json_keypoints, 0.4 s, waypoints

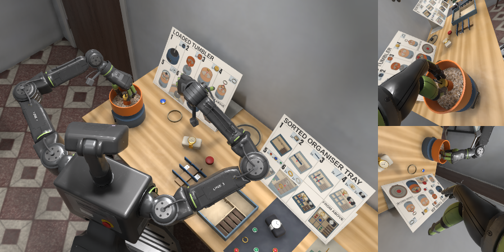R 497 -113 358, 82 -17 -55, -1 95 -31, 96, tips 15 -12 123, 21 106 124, 4 106 125, -13 107 122, -28 104 102. L 477 223 146, 2 -4 -100, -17 98 -5, 20, tips 13 -27 124, 24 -61 125, 6 -64 125, -10 -43 56, -22 -42 51. Base. Camera -410 -533 1522, 51 26 -82, 44 -90 -1
{"right": {"points": [399.2, -92.5, 424.7, 497.6, -168.4, 376.6, 496.5, -58.2, 340.3], "thumb": [15.0, -12.1, 123.1], "index": [21.1, 105.7, 124.2], "middle": [4.0, 106.4, 125.3], "ring": [-12.5, 106.7, 121.6], "little": [-28.1, 104.4, 102.2]}, "left": {"points": [474.1, 228.5, 265.7, 473.3, 242.9, 144.9, 480.2, 203.4, 146.8], "thumb": [13.2, -27.3, 123.9], "index": [23.7, -61.2, 125.2], "middle": [6.2, -63.7, 125.1], "ring": [-9.9, -42.8, 56.0], "little": [-21.9, -42.1, 50.8]}, "base": [0.0, 0.0, 0.000]}

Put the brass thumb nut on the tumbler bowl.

{"right": {"points": [399.0, -91.4, 424.6, 497.5, -167.3, 376.6, 496.4, -57.2, 340.2], "thumb": [14.9, -12.0, 123.1], "index": [21.1, 105.6, 124.3], "ring": [-12.6, 106.7, 121.6]}, "left": {"points": [472.5, 231.1, 264.3, 470.2, 250.9, 143.3, 478.9, 201.0, 145.5], "thumb": [12.9, -21.8, 124.0], "index": [23.1, -67.0, 125.4], "middle": [6.4, -68.9, 125.6], "ring": [-10.1, -42.6, 55.9], "little": [-21.4, -41.7, 51.0]}, "base": [0.0, 0.1, 0.001]}
